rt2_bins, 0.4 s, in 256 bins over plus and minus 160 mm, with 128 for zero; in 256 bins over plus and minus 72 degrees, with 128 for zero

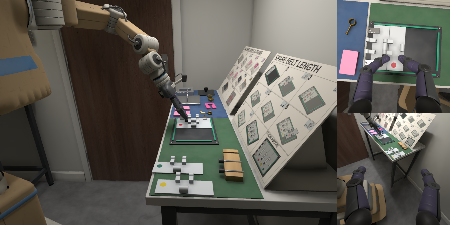R 313 -98 243, 27 85 -46, 96 -29 4, 126, tips 0 -74 146, 0 74 147. L 342 553 52, 46 18 -87, 42 -91 3, 18, tips 0 18 145, 0 -16 146. Camera 623 -167 347, -41 84 -34, 91 42 -6

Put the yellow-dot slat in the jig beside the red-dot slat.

0 128 128 128 128 128 128 0 128 128 128 128 128 128 154 57 130 117 137 164 197 128 128 129 128 128 128
